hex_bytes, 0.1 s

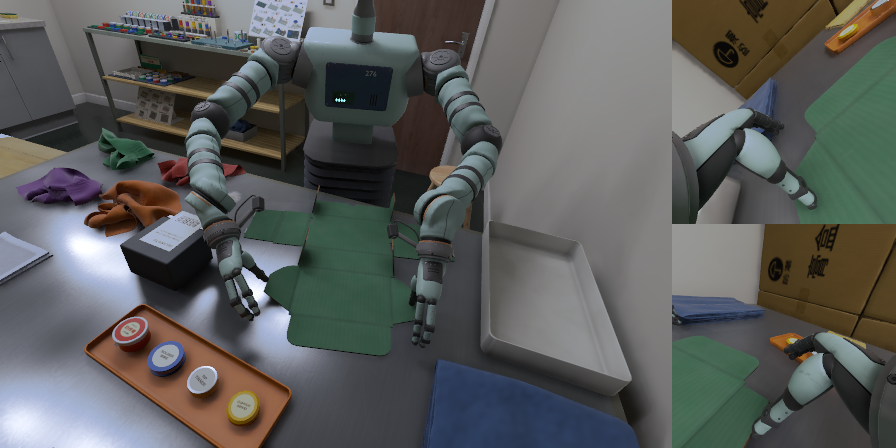R -106 464 402, 60 77 -21, -5 -23 -97, 81, tips 8 -16 101, 18 89 104, 3 89 106. L 177 489 380, -10 98 -18, 9 19 98, 81, tips 10 13 102, 18 -89 104, 4 -90 106. Base. Camera 509, 4 59 80, 100 -7 0

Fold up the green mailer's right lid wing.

8708108048157C27F40AC8078118008008008008008008007FA8057F6800800800139800800800800800800800800800800800800
